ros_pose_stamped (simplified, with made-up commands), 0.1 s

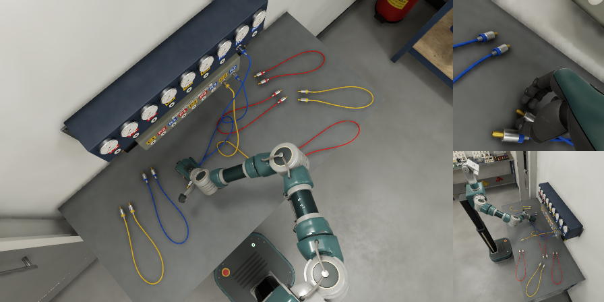R 588 -93 16, 4 10 -99, 100 1 5, 24, tips 15 27 125, 24 66 126, 6 66 125, -9 41 66, -21 39 60. Base. Camera 320 -83 1322, 16 -15 -97, -68 -73 0
pose: {position: {x: 0.5879, y: -0.0934, z: 0.0157}, orientation: {x: -0.703, y: -0.709, z: -0.052, w: 0.020}}
gripper: {position: 0.0239}
thumb: {thumb_x: 0.0154, thumb_y: 0.0274, thumb_z: 0.1245}
index: {index_x: 0.0236, index_y: 0.0664, index_z: 0.1258}
middle: {middle_x: 0.0062, middle_y: 0.0663, middle_z: 0.1252}
ring: {ring_x: -0.0095, ring_y: 0.0405, ring_z: 0.0661}
little: {little_x: -0.0210, little_y: 0.0393, little_z: 0.0598}
base: {forward: 0.0000, left: 0.0000, turn_left: 0.000}

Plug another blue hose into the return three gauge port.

pose: {position: {x: 0.5883, y: -0.1008, z: 0.0111}, orientation: {x: -0.703, y: -0.709, z: -0.052, w: 0.019}}
gripper: {position: 0.0247}
thumb: {thumb_x: 0.0144, thumb_y: 0.0272, thumb_z: 0.1245}
middle: {middle_x: 0.0061, middle_y: 0.0670, middle_z: 0.1253}
ring: {ring_x: -0.0095, ring_y: 0.0405, ring_z: 0.0660}
little: {little_x: -0.0216, little_y: 0.0393, little_z: 0.0598}
